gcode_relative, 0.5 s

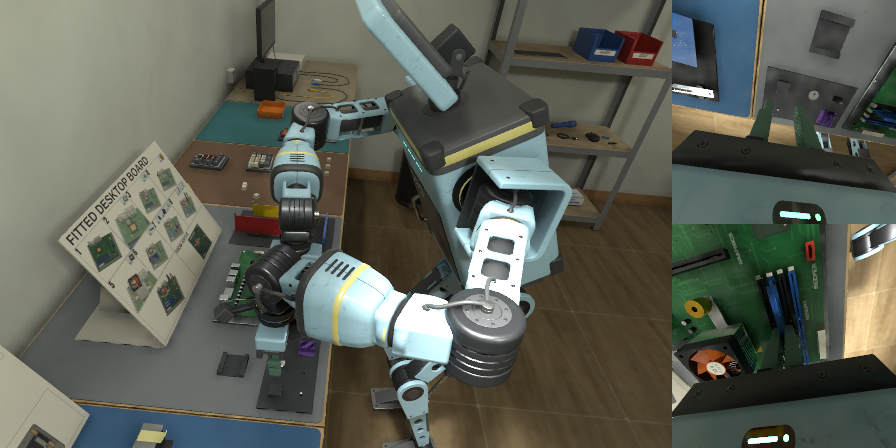R 431 130 43, 0 0 -100, -98 20 0, 4. L 480 374 97, -1 0 -100, -21 -98 0, 29. Base. Camera 491 896 764, -15 -81 -57, -99 14 7

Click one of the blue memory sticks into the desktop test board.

T1 G91 G1 X0.0 Y-0.1 Z-10.0 A0.0 B0.0 C0.0 S0.5
